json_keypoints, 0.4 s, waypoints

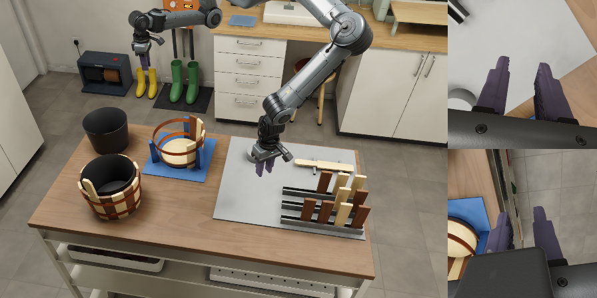R 320 -260 280, 0 0 -100, -72 -70 0, 25. L 306 481 195, 4 -1 -100, 98 -19 4, 30. Base. Camera 996 1061 1155, -47 -55 -69, -76 65 1
{"right": {"points": [320.0, -259.8, 399.8, 336.2, -244.1, 279.8, 303.6, -275.8, 279.8]}, "left": {"points": [301.2, 481.6, 314.9, 330.6, 476.0, 196.1, 281.5, 485.3, 194.0]}, "base": [0.0, 0.0, 0.000]}

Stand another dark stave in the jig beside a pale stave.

{"right": {"points": [320.0, -259.8, 399.8, 336.3, -244.2, 279.8, 303.7, -275.8, 279.9]}, "left": {"points": [274.8, 576.0, 315.2, 301.2, 582.7, 195.7, 253.0, 569.6, 194.7]}, "base": [0.0, 0.2, 0.000]}
